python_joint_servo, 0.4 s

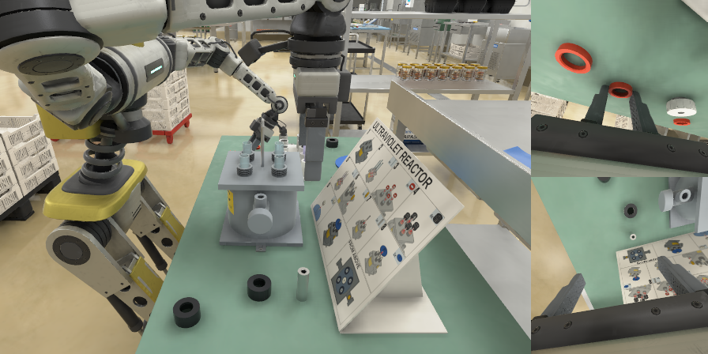R joints 138 57 -125 100 -65 93 -144, 420 -309 331, 0 0 -100, 0 100 0, 110. L joints 80 71 -118 81 -73 85 -160, 273 447 16, -55 -15 -82, 27 -96 0, 32. Torso joints 377. Base. Camera 370 -763 523, -2 89 -45, 100 3 1
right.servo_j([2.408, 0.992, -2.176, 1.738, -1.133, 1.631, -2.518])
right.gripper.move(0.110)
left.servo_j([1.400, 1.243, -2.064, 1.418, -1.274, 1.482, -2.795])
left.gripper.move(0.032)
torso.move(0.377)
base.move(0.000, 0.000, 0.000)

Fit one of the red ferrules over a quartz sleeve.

right.servo_j([2.409, 0.993, -2.176, 1.739, -1.134, 1.632, -2.518])
left.servo_j([1.430, 1.271, -2.053, 1.458, -1.288, 1.516, -2.775])
left.gripper.move(0.000)
